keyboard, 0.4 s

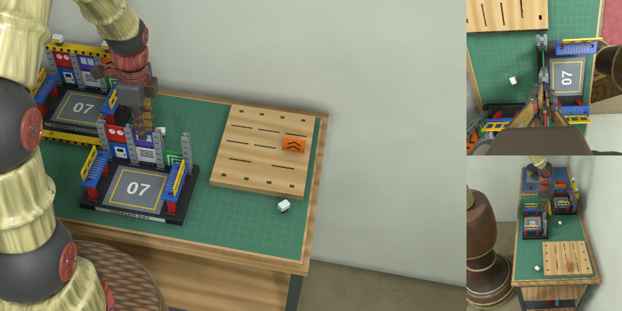R -204 943 870, 0 100 0, -20 0 -98, 3. Base. Camera 1094, 0 76 65, 100 -1 0

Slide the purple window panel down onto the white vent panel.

> d1 z15
